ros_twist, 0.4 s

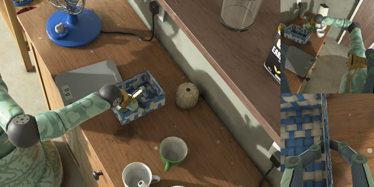R 465 -419 909, 64 -2 -77, -2 -100 1, 0, tips 0 -4 96, 0 5 96. L 234 53 1193, 18 -97 -15, -94 -21 26, 83, tips 0 50 96, 0 -49 97. Camera 69 -1028 2046, 30 48 -83, 87 -50 2

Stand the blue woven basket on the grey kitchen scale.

right_twist: {linear: {x: -0.090, y: 0.198, z: 0.008}, angular: {x: 0.00, y: -0.01, z: -0.15}}
right_gripper: {position: 0.000}
right_thumb: {thumb_x: 0.000, thumb_y: 0.000, thumb_z: 0.000}
right_index: {index_x: 0.000, index_y: 0.000, index_z: 0.000}
left_twist: {linear: {x: 0.000, y: 0.000, z: 0.000}, angular: {x: 0.00, y: 0.00, z: 0.00}}
left_gripper: {position: 0.083}
left_thumb: {thumb_x: 0.000, thumb_y: 0.000, thumb_z: 0.000}
left_index: {index_x: 0.000, index_y: 0.000, index_z: 0.000}
